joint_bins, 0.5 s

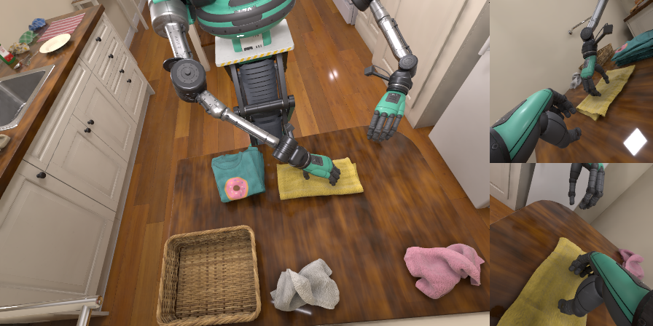R joints 65 -1 -106 50 107 -32 -48, 445 147 806, 1 -1 -100, 9 100 -1, 60, tips 15 9 124, 21 84 125, 4 84 125, -12 85 122, -27 87 109. L joints -35 42 17 103 114 -39 -83, 363 339 881, 37 -28 -88, -71 53 -47, 28, tips 15 -25 124, 21 -68 125, 4 -68 126, -13 -69 121, -28 -71 110. Torso joints 372. Base. Camera 853 16 1556, -56 -13 -82, 7 98 -20

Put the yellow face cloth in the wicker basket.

125 126 129 124 129 128 124 160 128 128 128 128 128 128 128 128 128 128 128 128 128 128 128 128 128 128 128 128 128 128 74 128 128 128 128 128 128 128 128 128 128 128 128 128 128 128 128 128 128 128
